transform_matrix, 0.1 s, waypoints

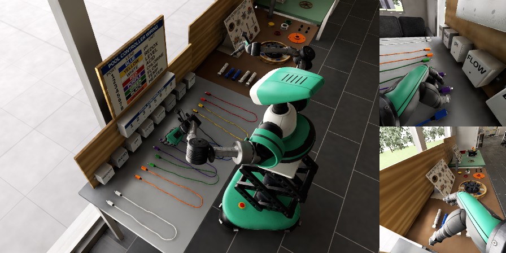R 495 -399 263, 70 1 -71, 0 -100 0, 96, tips 15 -12 123, 21 106 124, 4 106 125, -13 107 122, -28 104 102. L 601 262 31, 64 0 -77, 0 -100 0, 17, tips 15 -25 125, 15 -69 126, 6 -44 75, -10 -40 66, -22 -39 60. Base. Camera -14 975 1353, 32 -52 -79, -85 -53 0
right matrix: 0.710 0.005 0.704 0.495 0.001 -1.000 0.006 -0.399 0.704 -0.003 -0.710 0.263; gripper: 0.096; thumb: 0.015 -0.012 0.123; index: 0.021 0.106 0.124; middle: 0.004 0.106 0.125; ring: -0.013 0.107 0.122; little: -0.028 0.104 0.102
left matrix: 0.766 0.000 0.643 0.601 0.001 -1.000 -0.002 0.262 0.643 0.002 -0.766 0.031; gripper: 0.017; thumb: 0.015 -0.025 0.125; index: 0.015 -0.069 0.126; middle: 0.006 -0.044 0.075; ring: -0.010 -0.040 0.066; little: -0.022 -0.039 0.060
base: 0.000 0.000 0.000

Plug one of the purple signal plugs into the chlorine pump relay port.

right matrix: 0.713 0.002 0.702 0.494 0.000 -1.000 0.003 -0.400 0.702 -0.002 -0.713 0.264
left matrix: 0.765 0.008 0.644 0.602 0.008 -1.000 0.003 0.262 0.644 0.003 -0.765 0.019; index: 0.015 -0.070 0.126; middle: 0.006 -0.043 0.075; little: -0.021 -0.039 0.060
